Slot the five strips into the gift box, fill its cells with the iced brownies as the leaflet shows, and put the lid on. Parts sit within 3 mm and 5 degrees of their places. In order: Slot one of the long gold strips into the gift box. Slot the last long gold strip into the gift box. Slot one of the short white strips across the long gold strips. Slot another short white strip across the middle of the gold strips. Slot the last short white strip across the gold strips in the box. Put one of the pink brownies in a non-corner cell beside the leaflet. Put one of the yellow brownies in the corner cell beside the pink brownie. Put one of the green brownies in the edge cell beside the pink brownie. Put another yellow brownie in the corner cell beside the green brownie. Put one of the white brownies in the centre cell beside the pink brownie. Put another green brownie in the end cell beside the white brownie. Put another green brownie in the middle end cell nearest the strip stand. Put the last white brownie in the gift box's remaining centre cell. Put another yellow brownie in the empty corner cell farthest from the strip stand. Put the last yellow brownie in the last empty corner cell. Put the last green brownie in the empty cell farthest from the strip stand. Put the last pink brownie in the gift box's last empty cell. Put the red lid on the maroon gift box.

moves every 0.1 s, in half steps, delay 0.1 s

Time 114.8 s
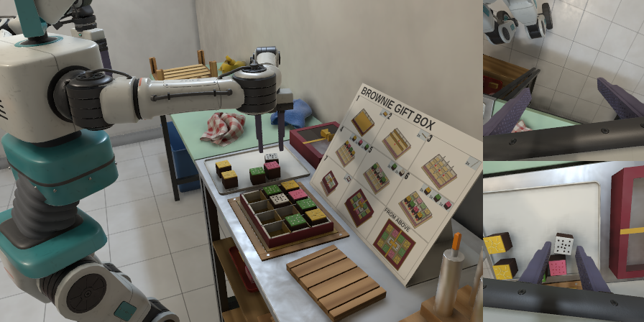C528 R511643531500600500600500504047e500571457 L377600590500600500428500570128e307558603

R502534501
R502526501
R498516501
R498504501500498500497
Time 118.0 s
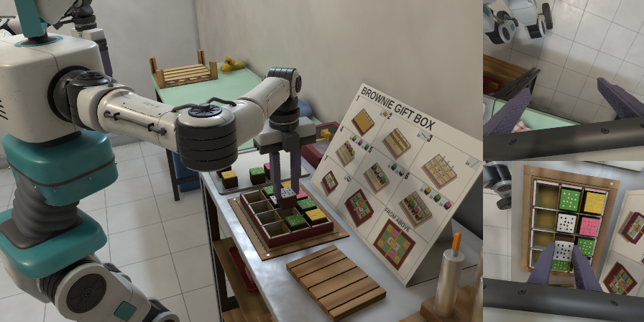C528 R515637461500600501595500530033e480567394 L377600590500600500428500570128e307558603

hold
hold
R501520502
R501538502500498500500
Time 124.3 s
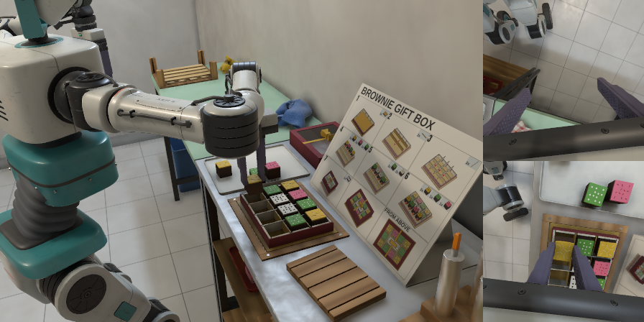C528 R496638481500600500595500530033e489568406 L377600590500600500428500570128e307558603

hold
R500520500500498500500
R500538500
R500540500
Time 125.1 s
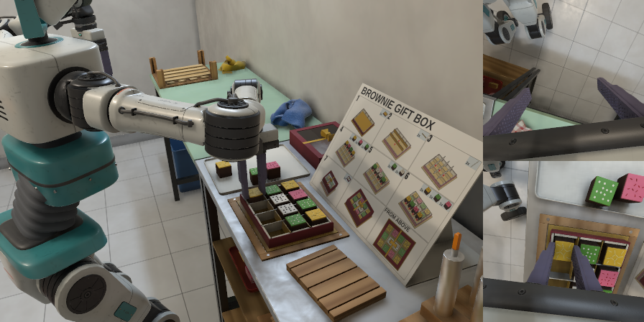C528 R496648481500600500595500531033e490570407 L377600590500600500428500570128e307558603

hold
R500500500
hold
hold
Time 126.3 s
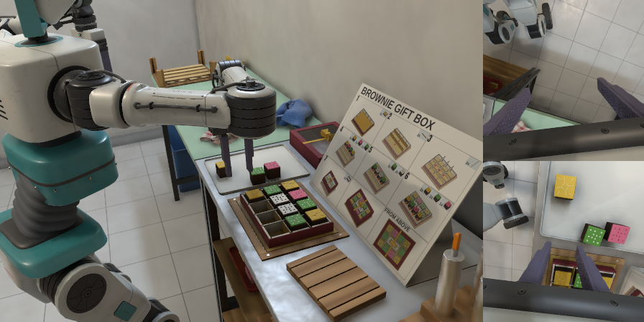C528 R485641504500600499595500532047e499570431 L377600590500600500428500570128e307558603

R459504588502498501500e513502596
R463502581e506496592
R470500564e500500569 Le500504500
R478500544
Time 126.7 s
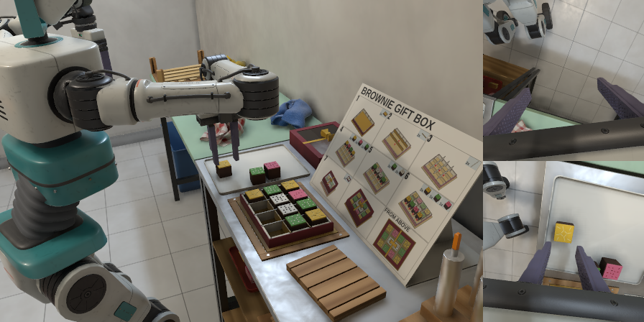C528 R477642521500600499594500533047e501570451 L377600590500600500428500570128e307559603

R489500524
hold
hold
hold
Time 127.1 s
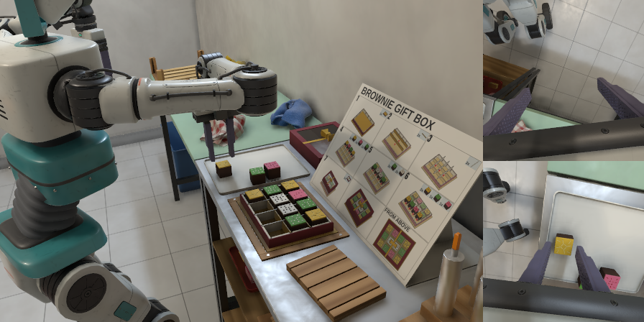C528 R475642525500600500594500533047e501570454 L377600590500600500428500570128e307558603

hold
R500516500
R500532500500498500497
R502532499
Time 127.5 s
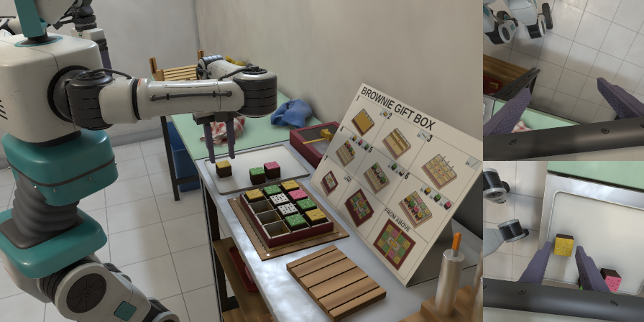C528 R475645524500600500594500533047e501571454 L377600590500600500428500570128e307558603

R502526501500500500500
R500516500
hold
R500500500500500500497
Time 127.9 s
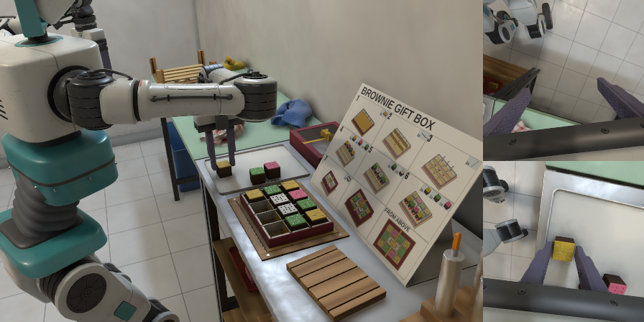C528 R475649524500600500594500533044e500574454 L377600590500600500428500570128e307558603

hold
R500498500500500500497
hold
R500500500500500500497
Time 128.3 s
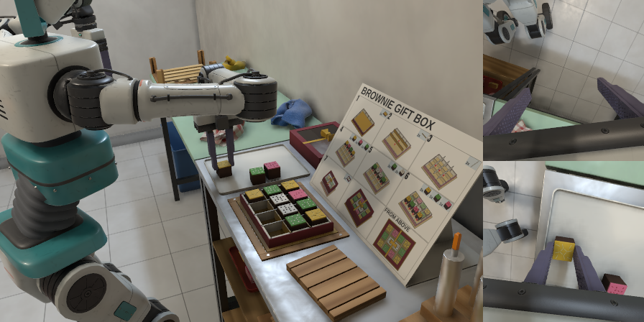C528 R475649524500600500594500533038e500574454 L377600590500600500428500570128e307558603

hold
R500500500500500500497
hold
hold
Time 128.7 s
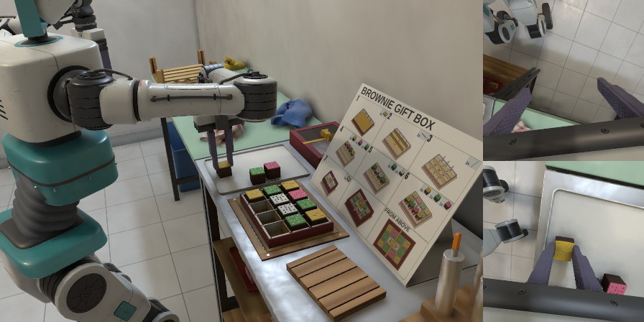C528 R475649524500600500594500533033e500574454 L377600590500600500428500570128e307558603

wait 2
R500472500
R501442496
R509432476
R519438451
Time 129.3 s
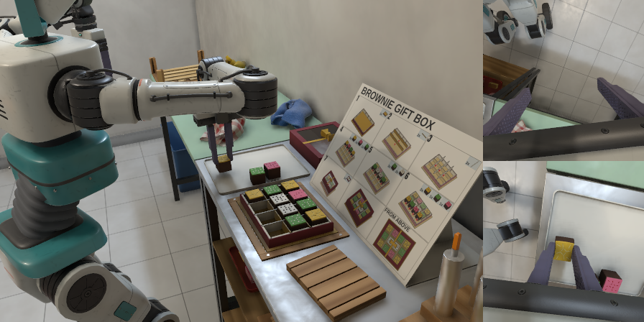C528 R476641523500600500594500533033e501569451 L377600590500600500428500570128e307558603

R531462426
R538488407
R541500400500502500500
R541502398
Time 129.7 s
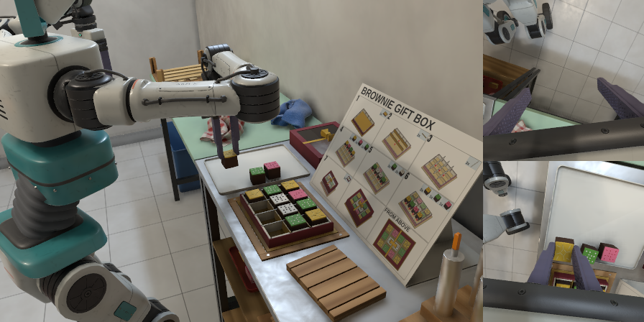C528 R483634506500600501594500533033e499568429 L377600590500600500428500570128e307558603

R541500400498502501500
R541500400
R541498400
R541498400498502499500
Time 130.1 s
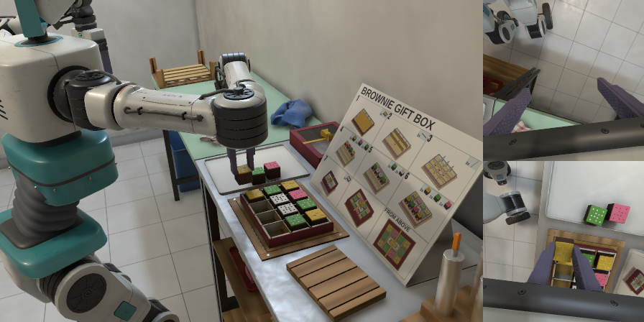C528 R492634483500600501595500532033e488567405 L377600590500600500428500570128e307558603

R539500399
R541502400
R540508401e437498437
R538514409498502499500e444502450
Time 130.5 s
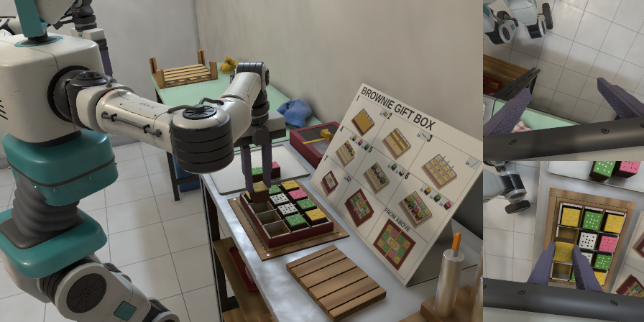C528 R501634461500600500595500531033e474566388 L377600590500600500428500570128e307558603

R530514430e459502464
R521514452e473500477
R510508474
R502502492
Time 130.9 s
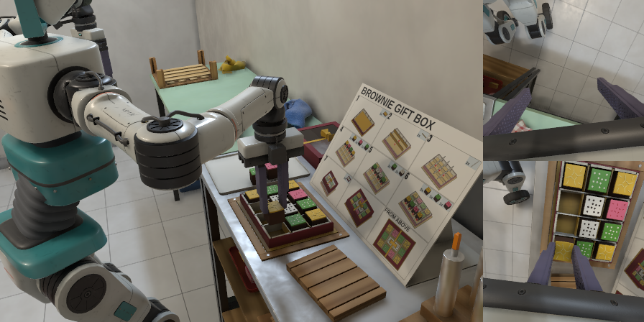C528 R507637447500600500595500531033e468566383 L377600590500600500428500570128e307558603

hold
hold
R500520500
R499540502
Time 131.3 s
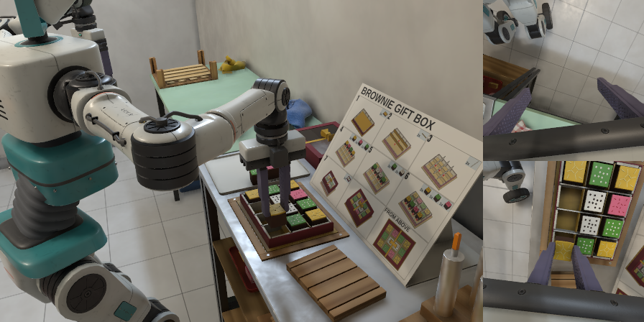C528 R507638446500600500595500531033e467566383 L377600590500600500428500570128e307558603

R499540502
R500534500
R500528500
R500520500500500500506
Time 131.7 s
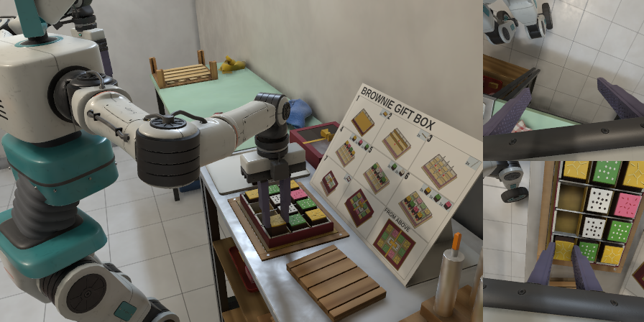C528 R507647446500600500595500531033e468566384 L377600590500600500428500570128e307558603

R500510500
hold
hold
hold
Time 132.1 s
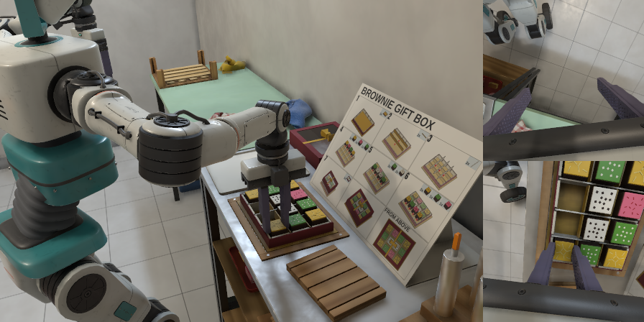C528 R507649446500600499595500531039e469566384 L377600590500600500428500570128e307558603

hold
hold
hold
R502472501
R500446506500498500500
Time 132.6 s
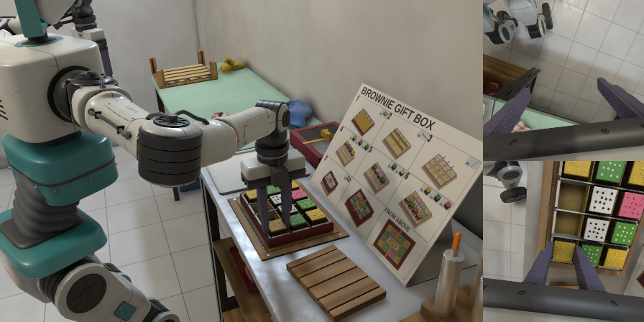C528 R507649446500600500595500531039e469566384 L377600590500600500428500570128e307558603

R496454526502486501500
R494474546500474500500
R494490555500466500500
R494500555500462500503
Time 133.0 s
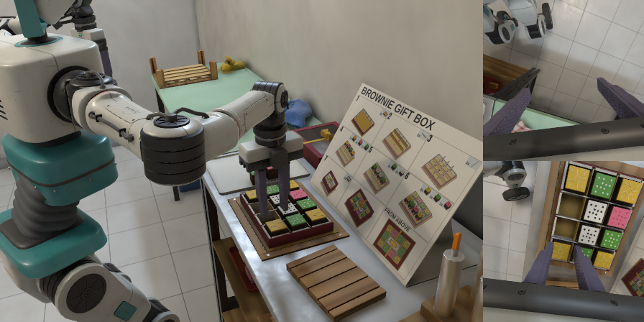C528 R506639453500600500590500543039e473566388 L377600590500600500428500570128e307558603

R493502552500462500500
R493504552500464500504
R495504553500464500500
R495504553500464500500
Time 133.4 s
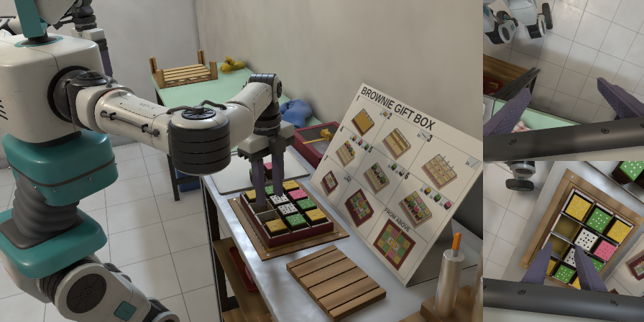C528 R505640465500600500574500567043e482567396 L377600590500600500428500570128e307558603

R495504553500464500500
R495504553502462501503
R495504553502462501500e530498540
R495504553500464500500e531496543
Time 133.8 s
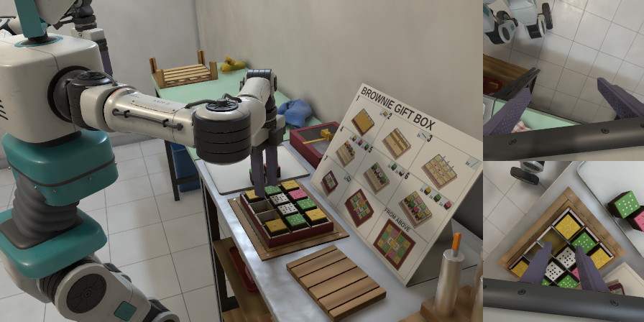C528 R504641476500600500554500584046e487568403 L377600590500600500428500570128e307558603

R495502553501464498500
R492502554500464500500
R493502552500464500500
R495502553502464501500
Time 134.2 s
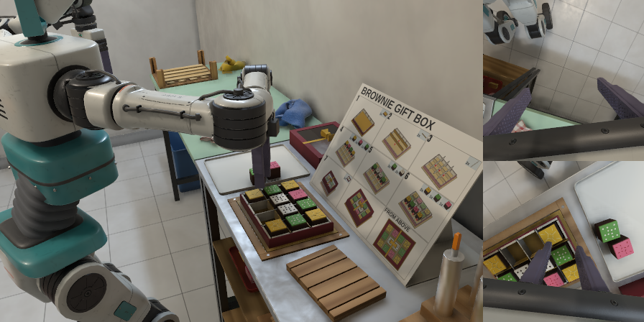C528 R502641489500600499525501597046e495568417 L377600590500600500428500570128e307558603

R495502553502462501500
R493502552500464500500
R493502550501466498500
R495500551501468498500
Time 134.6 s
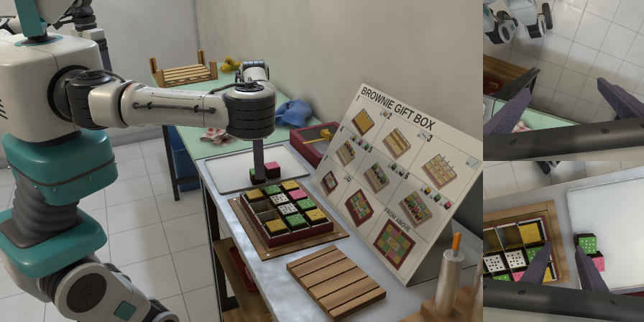C528 R501642499500600500500500600046e498569425 L377600590500600500428500570128e307558603

R496500549500478500500
R496502543502488501500e508494542
R497502524e504492522
Re501496504
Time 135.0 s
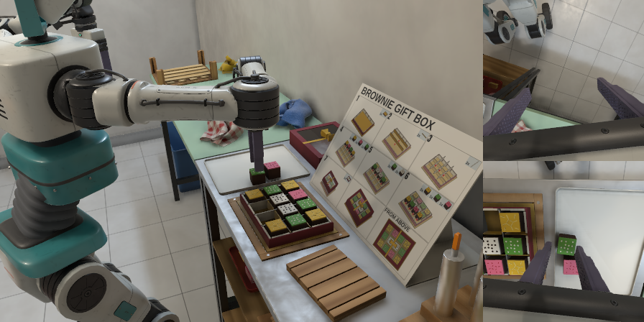C528 R500642510500600500482500598046e500569435 L377600590500600500428500570128e307558603

hold
hold
R498514499
R499530498500500500497
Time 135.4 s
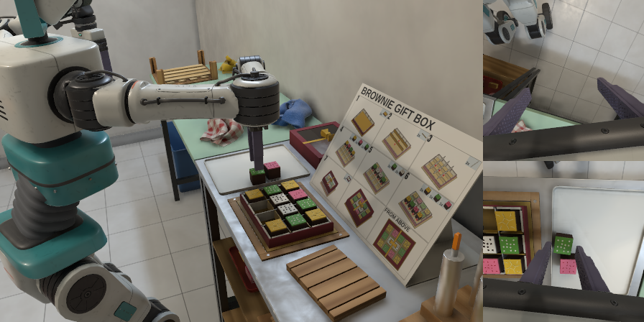C528 R500642511500600500482500598046e500568436 L377600590500600500428500570128e307558603

R501534498500500500496
R500526500
R500514500
hold
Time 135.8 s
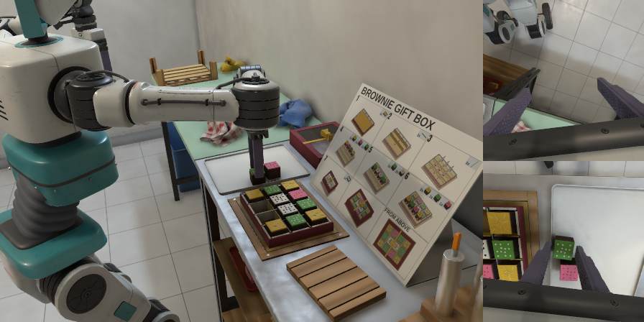C528 R499649510500600500482500598041e500571436 L377600590500600500428500570128e307558603

R500500500
R500500500500500500497
hold
R500500500500500500497
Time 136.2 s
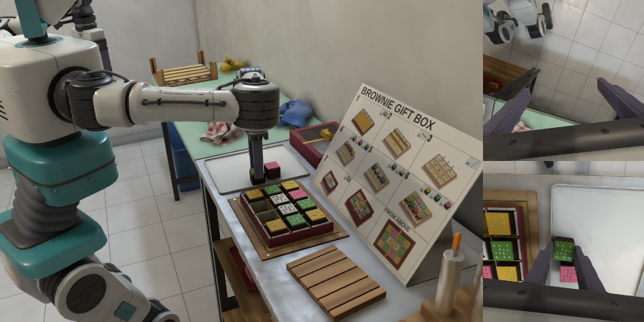C528 R499649510500600500482500598039e500571436 L377600590500600500428500570128e307558603

hold
R500500500500500500497
hold
hold
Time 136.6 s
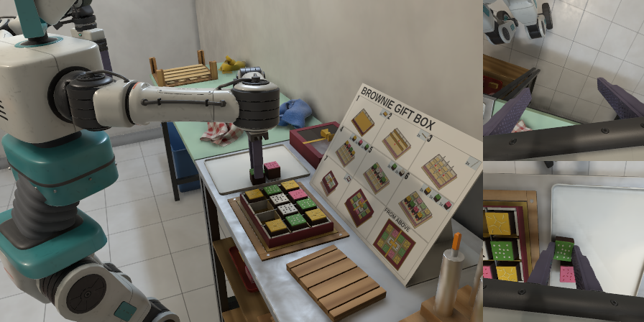C528 R499649510500600500482500598033e500571436 L377600590500600500428500570128e307558603

R500474500
R500446500
R499424496500502500500
R500418492498506499500
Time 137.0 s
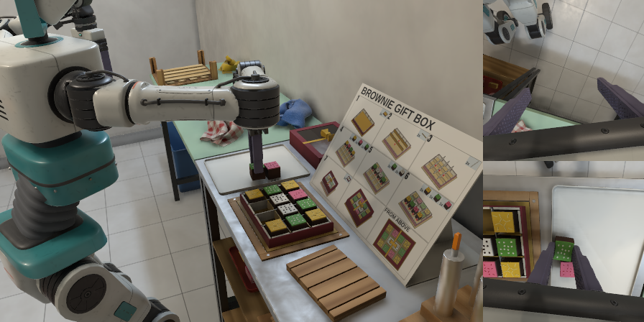C528 R499641510500600501482499598033e500568435 L377600590500600500428500570128e307558603

R501444484498518499500
R500480473499528502500
R499498468499534502500
R500504466500536500500
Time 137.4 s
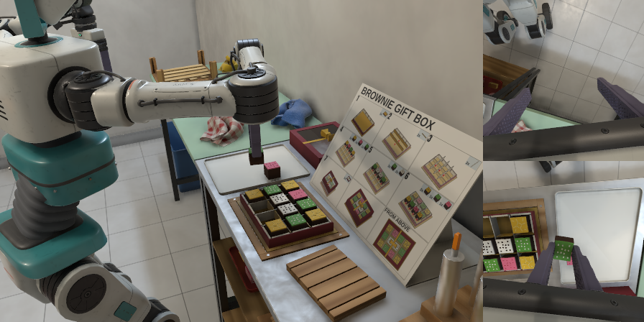C528 R500631506500600500498500600033e499565430 L377600590500600500428500570128e307558603

R500506466500534500500
R500506466500534500500
R500506466499536502500
R502506465499536502500
